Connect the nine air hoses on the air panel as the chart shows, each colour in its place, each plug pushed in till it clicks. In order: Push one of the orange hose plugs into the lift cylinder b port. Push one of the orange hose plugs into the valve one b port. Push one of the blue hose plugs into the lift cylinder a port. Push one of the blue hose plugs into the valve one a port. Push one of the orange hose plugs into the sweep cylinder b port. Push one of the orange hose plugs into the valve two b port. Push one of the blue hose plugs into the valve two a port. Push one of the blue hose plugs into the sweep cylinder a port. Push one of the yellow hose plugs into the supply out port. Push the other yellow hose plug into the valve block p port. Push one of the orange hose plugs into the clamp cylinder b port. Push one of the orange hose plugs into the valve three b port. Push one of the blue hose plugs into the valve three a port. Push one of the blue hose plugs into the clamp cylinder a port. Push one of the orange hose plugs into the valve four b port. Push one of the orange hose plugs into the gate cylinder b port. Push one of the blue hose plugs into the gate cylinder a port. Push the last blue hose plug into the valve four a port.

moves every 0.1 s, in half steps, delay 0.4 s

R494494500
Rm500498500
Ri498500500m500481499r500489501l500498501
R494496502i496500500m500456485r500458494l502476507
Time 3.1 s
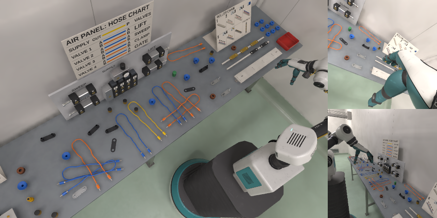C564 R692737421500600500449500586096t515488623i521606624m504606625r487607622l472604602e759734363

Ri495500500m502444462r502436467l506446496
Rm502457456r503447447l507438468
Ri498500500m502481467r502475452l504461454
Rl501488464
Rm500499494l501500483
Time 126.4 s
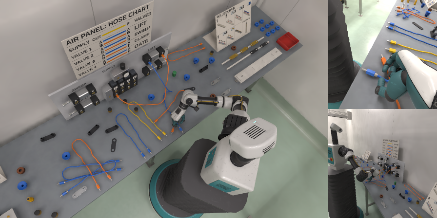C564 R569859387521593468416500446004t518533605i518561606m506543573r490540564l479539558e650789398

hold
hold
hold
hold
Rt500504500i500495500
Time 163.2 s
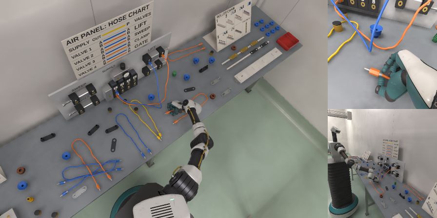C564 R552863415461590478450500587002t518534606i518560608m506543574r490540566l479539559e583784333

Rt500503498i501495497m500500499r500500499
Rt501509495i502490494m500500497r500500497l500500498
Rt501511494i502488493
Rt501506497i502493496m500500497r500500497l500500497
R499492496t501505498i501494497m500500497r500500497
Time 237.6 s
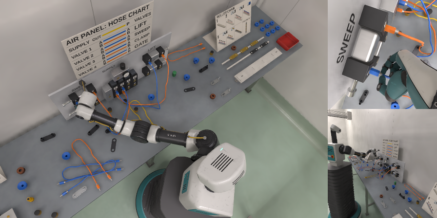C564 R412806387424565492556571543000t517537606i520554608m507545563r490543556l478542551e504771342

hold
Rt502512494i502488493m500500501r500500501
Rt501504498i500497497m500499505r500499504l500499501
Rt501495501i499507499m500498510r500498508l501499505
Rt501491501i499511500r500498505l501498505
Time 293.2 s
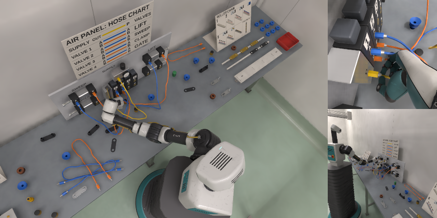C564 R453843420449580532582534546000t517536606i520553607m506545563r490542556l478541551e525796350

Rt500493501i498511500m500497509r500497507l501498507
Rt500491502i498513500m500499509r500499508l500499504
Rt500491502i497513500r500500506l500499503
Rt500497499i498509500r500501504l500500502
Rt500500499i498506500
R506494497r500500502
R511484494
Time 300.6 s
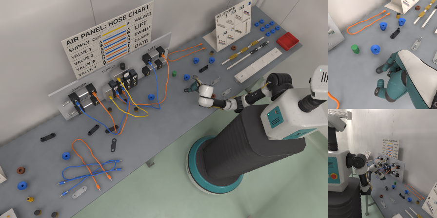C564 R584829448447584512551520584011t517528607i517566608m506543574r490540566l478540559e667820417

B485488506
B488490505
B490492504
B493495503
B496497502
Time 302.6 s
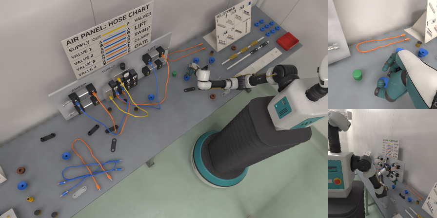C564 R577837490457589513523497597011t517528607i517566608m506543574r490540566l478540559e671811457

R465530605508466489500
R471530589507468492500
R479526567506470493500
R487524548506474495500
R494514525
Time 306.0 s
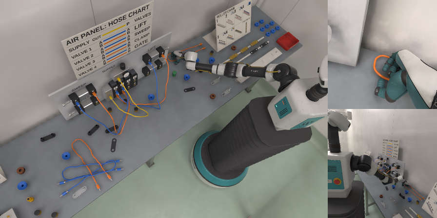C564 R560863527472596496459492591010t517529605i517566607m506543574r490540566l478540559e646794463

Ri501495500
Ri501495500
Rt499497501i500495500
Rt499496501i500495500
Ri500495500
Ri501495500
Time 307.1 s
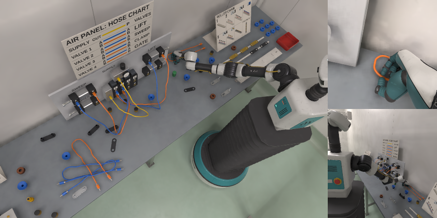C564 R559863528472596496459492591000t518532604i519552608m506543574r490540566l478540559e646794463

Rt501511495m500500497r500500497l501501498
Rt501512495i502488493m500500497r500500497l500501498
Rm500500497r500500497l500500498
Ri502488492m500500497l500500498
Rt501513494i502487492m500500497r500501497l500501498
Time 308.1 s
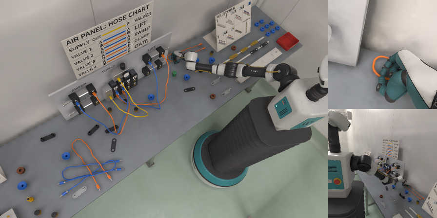C564 R560863527472596497459491591000t518536605i520551607m507544565r490541558l478541552e647794463

R504474498t501514493r499501499
R503462496t501513494
R503452496t501509496i502491494r500502499
R505452496t500507497i501493495
R503464496
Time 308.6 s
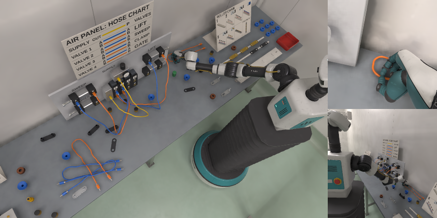C564 R560862528473596497460492591000t518536606i520551608m507545563r490542556l478542551e649795465

R503484496
hold
hold
hold
hold
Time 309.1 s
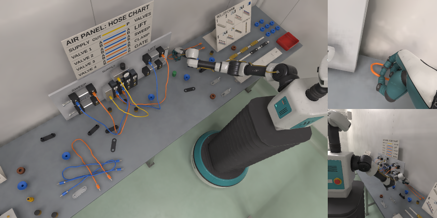C564 R560854527472596497460492591000t518536607i520551609m507545563r490543556l478542551e654796469

hold
R503478496506500504500
R501462497512500507500
R504446498517500512500
R503438496518502516500
R503428496519502517500
R500422496522502518500t500508496i501491494
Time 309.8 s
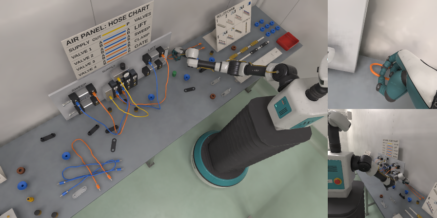C564 R560852527471596499460489591000t518536607i520551609m507545563r490543556l478542551e657796470

R499418498523502520500t500510495i501490493
R499416498523504520500t500508496i501491494
R499414498523504520500t501510495i502490493
R501414497520506519500t501509495i502491493
R499414498519506517500t501510495i502490493
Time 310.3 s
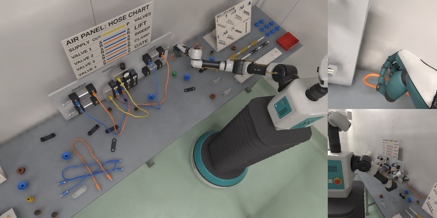C564 R559837528459590514464470588000t518536607i519551609m507545563r490543556l478542551e666797475

R499416498517506518500t501509495i502491493
R499414498515506517500t501507496i502492494
R500416500513506518500
R500414500512506516500
R500416500512508516500i502492495
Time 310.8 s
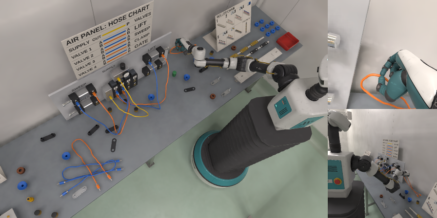C564 R558817529447579531474450582000t518536607i519551609m507545563r490543556l478542551e671794480

R501412497511508515500
R500414496509506515500
R502414495509506514500
R502414495507506514500
R503414492507506514500
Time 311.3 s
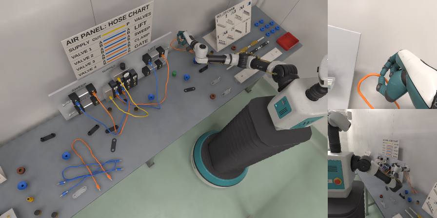C564 R558795529438566543488438577000t518536607i519551609m507545563r490543556l478542551e671790484

R504414489506506513500
R507414486505506511500
R508414483505504511500
R508414479507504510500
R510418473506502508500
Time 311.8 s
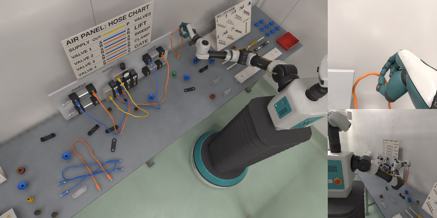C564 R558776529433556549498433574000t518536607i519551609m507545563r490543556l478542551e669785487

R513418467506502504500
R516422464505500502500
R519426456506498499500
R520432449507494497500
R525440440508492494500
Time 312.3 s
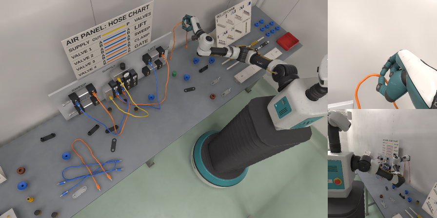C564 R560755524431549554505430571000t518536607i519551609m507545563r490543556l478542551e666780489

R527448434509492491500
R528458427510490489500
R526464424511488486500
R525470422511484481500
R524474420511484481500
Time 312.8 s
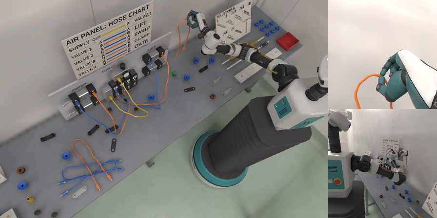C564 R564741513430547553501426567000t518536607i519551609m507545563r490543556l478542551e665776491

R523480418512482479500
R522484415514482478500
R516486413515480475500
R512490413517478474500
R507492412519476474500
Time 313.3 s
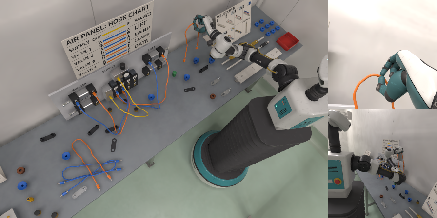C564 R571734496431552550484421559000t518536607i519551609m507545563r490543556l478542551e662780488

R504494414520476473500
R500492416520474473500
R497494418520474473500
R493494424520474473500
R488496428523474474500
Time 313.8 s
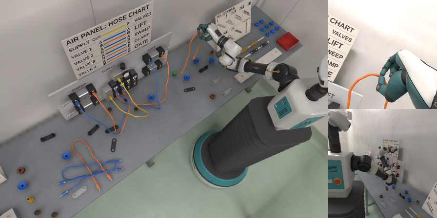C564 R575733476434559546459420544000t518536607i519551609m507545563r490543556l478542551e647793464

R484496433523474474500
R482498433523474474500
R480498434522474472500
R479498437523474474500
R476498439521474475500
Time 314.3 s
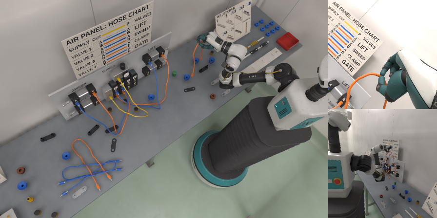C564 R572733457439566543433428516000t518536607i519551609m507545563r490543556l478542551e634794436

R475500441521474475500
R473498442523474474500
R471500443523474474500
R471498443524474476500
R469500444524474476500
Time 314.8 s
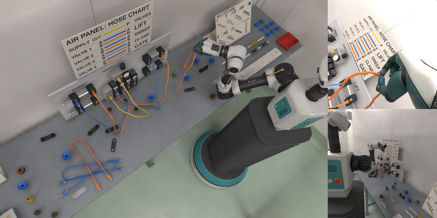C564 R567733444444571543419442491000t518536607i519550609m507545563r490543556l478542551e627787418

R470498446524476476500
R468500446523476474500
R469500448523476474500
R470500450522478476500
R482498466514486487500t501509495i502492494
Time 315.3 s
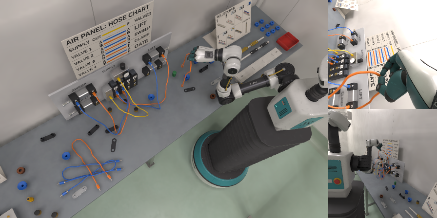C564 R559734429451574547414467461000t518536607i519550609m507545563r490543556l478542551e623778406

Rt500508496i501493495
R503496496500498500500
hold
hold
Ri496494495
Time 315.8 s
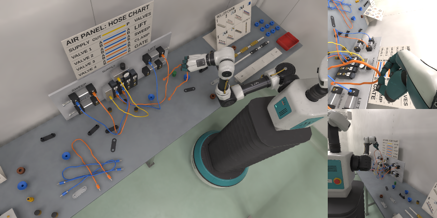C564 R553735420456574551417487446000t518536607i520550609m507545563r490543556l478542551e621771400

R498498490505496496500
R488498475510490489500
R479498466515486484500
R478498464517484483500
R481500469516486486500
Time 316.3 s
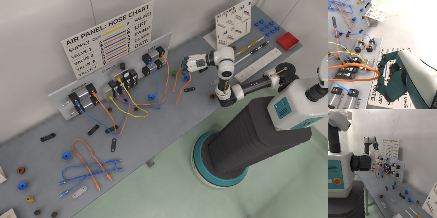C564 R553735420456574550417488445000t519536607i525550609m507545563r490543556l478542551e621771400

R486498476512488488500
R491496482507492492500
hold
hold
hold
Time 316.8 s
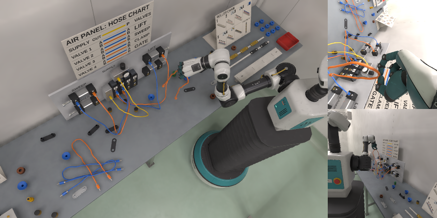C564 R548736414459573554423504436000t519536607i525550609m507545563r490543556l478542551e620764397

hold
hold
R504498498
R505498497
hold
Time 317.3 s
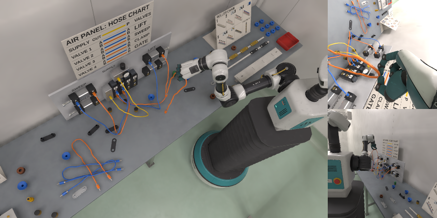C564 R547735413459573555425507435000t519536607i525550609m507545563r490543556l478542551e619763396

hold
hold
hold
hold
hold
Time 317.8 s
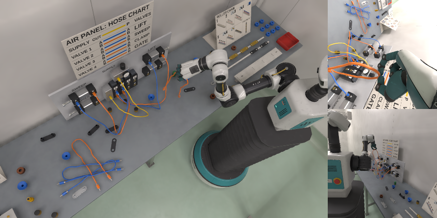C564 R547736413459573555425507435000t519536607i525550609m507545563r490543556l478542551e620764396

hold
hold
hold
hold
hold
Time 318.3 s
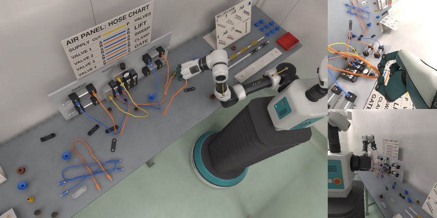C564 R547736413459573555425507435000t519536607i525550609m507545563r490543556l478542551e620764396

hold
hold
hold
hold
hold
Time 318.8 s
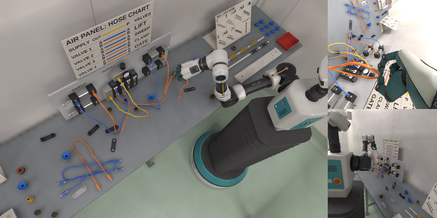C564 R547736413459573555425507435000t519536607i525550609m507545563r490543556l478542551e620764396

hold
hold
hold
hold
hold
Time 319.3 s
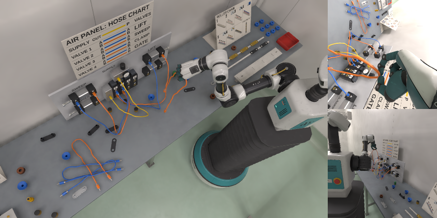C564 R547736413459573555425507435000t519536607i525550609m507545563r490543556l478542551e620764396

hold
hold
hold
hold
hold
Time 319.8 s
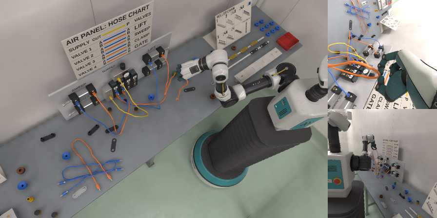C564 R547736413459573555425507435000t519536607i525550609m507545563r490543556l478542551e620764396

hold
hold
hold
hold
hold
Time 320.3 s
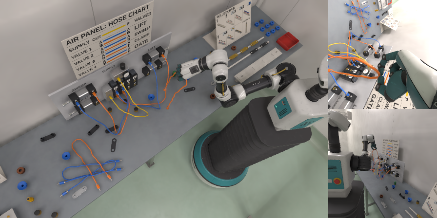C564 R547736413459573555425507435000t519536607i525550609m507545563r490543556l478542551e620764396

hold
hold
hold
hold
hold
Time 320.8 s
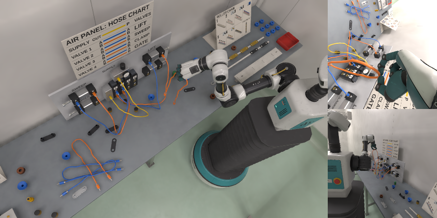C564 R547736413459573555425507435000t519536607i525550609m507545563r490543556l478542551e620764396

hold
hold
hold
hold
hold
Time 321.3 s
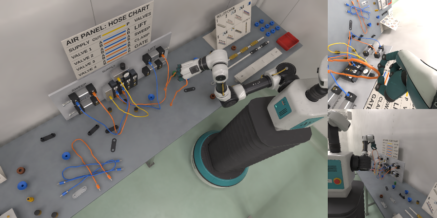C564 R547736413459573555425507435000t519536607i525550609m507545563r490543556l478542551e620764396

hold
hold
hold
hold
hold
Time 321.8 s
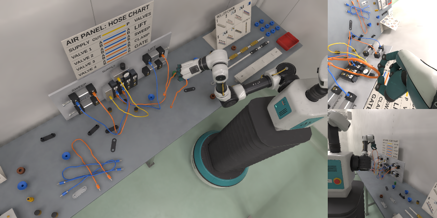C564 R547736413459573555425507435000t519536607i525550609m507545563r490543556l478542551e620764396

hold
hold
hold
hold
hold
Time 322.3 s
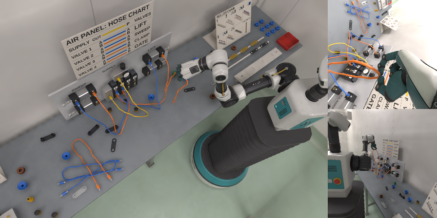C564 R547736413459573555425507435000t519536607i525550609m507545563r490543556l478542551e620764396

hold
hold
hold
hold
hold
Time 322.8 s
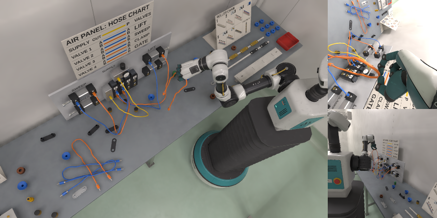C564 R547736413459573555425507435000t519536607i525550609m507545563r490543556l478542551e620764396

hold
hold
hold
hold
hold
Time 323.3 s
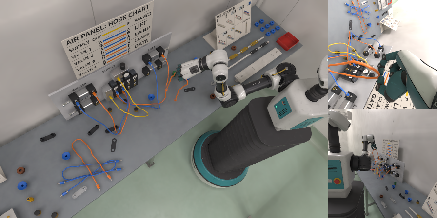C564 R547736413459573555425507435000t519536607i525550609m507545563r490543556l478542551e620764396

hold
hold
R494498487
R487502477499502503500
R478504466
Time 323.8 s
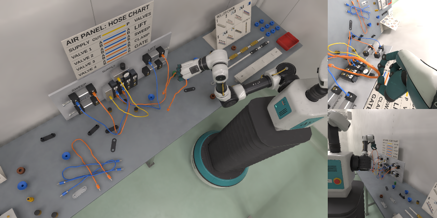C564 R547736413459573555425507435000t519536607i525550609m507545563r490543556l478542551e620764396

R474506459499502503500
R469506453497502504500
R465510448
R460512444497504504500
R458514438497502504500
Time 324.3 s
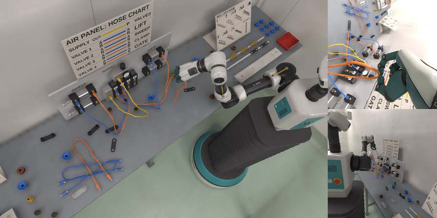C564 R543737408459573555424506435000t519536607i525550609m507545563r490543556l478542551e620763393

R457516436495502504500
R456518435495502504500t499510495i496493494
R459522435495502503500t500511494i497492493
R462528438494502501500t500512493i498490492
R466538443493500494500t501513493i500488491
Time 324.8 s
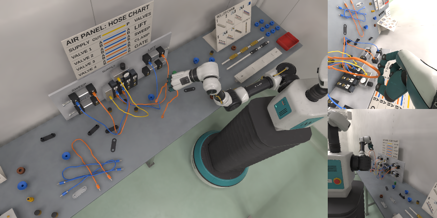C564 R533741394459574554422503437000t519536607i525550609m507545563r490543556l478542551e622760388

R473546448491498491500t502514492i503487490
R491556462489494485500t502515491i503486489
R507562477487490482500
R522566496487488477500t502511494i502489492
R534564511488488475500t501507496i501493495
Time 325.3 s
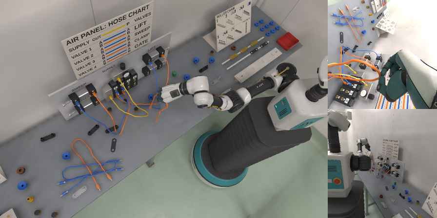C564 R523750380462578550422502438000t517536607i519551608m507545563r490543556l478542551e622754385

R542562520489488476500t502509495i502491494
R545558525490486478500t501510495i501490493
R549554528491486480500t501512494i500489492
R548552531492488479500t502513493i503488491
R550552532494488483500t502514492i503487490
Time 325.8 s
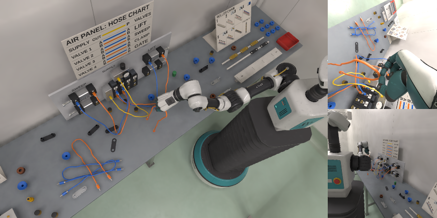C564 R527764379472587540427509432000t518536607i522551609m507545563r490543556l478542551e622761388

R549552534495488485500t502515491i503486489
R551550533496488486500
R552548535499490487500
R552550535502490490500
R550548536504492494500
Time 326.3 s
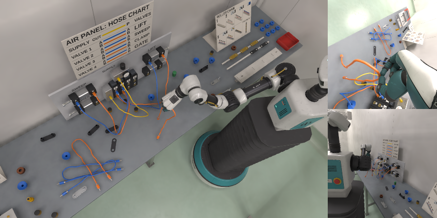C564 R540780387483593531438514423000t517537607i519551608m507545563r490543556l478542551e625774394

R552550535505492496500t502513493i503488491
R552548535506492499500t502511494i502489492
R553548537509492500500t502513493i503488491
R551546538512494501500t502514492i503487490
R553546537512494503500t502515491i503486489
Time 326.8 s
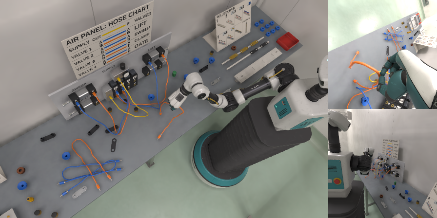C564 R550791395486594531445518419000t517537607i519551608m507545563r490543556l478542551e631788400

R553548537512496503500
R553548537511496504500
R551548538510496502500
R552546540509494500500t502513493i503488491
R551546538507494497500t502509495i502491494
